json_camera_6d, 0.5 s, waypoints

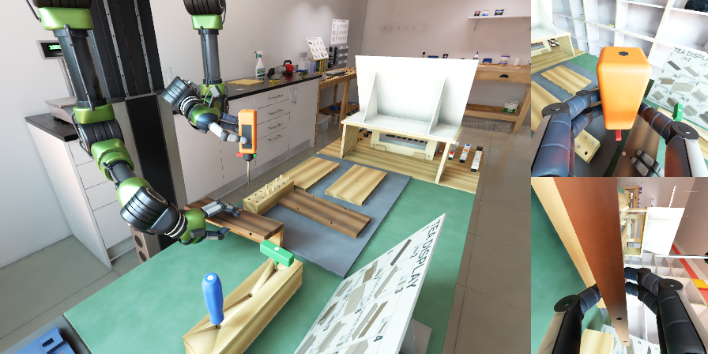R -89 110 760, 81 -12 58, 6 -96 -28, 8, tips 0 -13 144, 12 12 145, -12 12 145. L -51 -105 725, 90 43 4, -17 43 -89, 35, tips 0 26 144, 12 -27 146, -12 -25 146. Base. Camera 534, -1 -89 -46
{"right": {"position": [-0.089, 0.110, 0.760], "rotation": [-0.589, -0.258, 0.766, 0.060, -0.959, -0.277], "gripper": 0.008, "thumb": [0.000, -0.013, 0.144], "index": [0.012, 0.012, 0.145], "middle": [-0.012, 0.012, 0.145]}, "left": {"position": [-0.051, -0.105, 0.725], "rotation": [0.395, -0.793, -0.464, -0.171, 0.433, -0.885], "gripper": 0.035, "thumb": [0.000, 0.026, 0.144], "index": [0.012, -0.027, 0.146], "middle": [-0.012, -0.025, 0.146]}, "base": [0.000, 0.000, 0.000]}

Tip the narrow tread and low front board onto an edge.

{"right": {"position": [-0.105, 0.095, 0.736], "rotation": [-0.723, -0.011, 0.691, 0.095, -0.992, 0.084], "gripper": 0.000, "thumb": [0.000, 0.023, 0.121], "index": [0.012, -0.021, 0.125], "middle": [-0.012, -0.020, 0.126]}, "left": {"position": [-0.051, -0.106, 0.724], "rotation": [0.390, -0.795, -0.464, -0.164, 0.436, -0.885], "gripper": 0.020, "thumb": [0.000, -0.014, 0.123], "index": [0.012, 0.010, 0.130], "middle": [-0.012, 0.010, 0.130]}, "base": [0.000, 0.000, 0.000]}
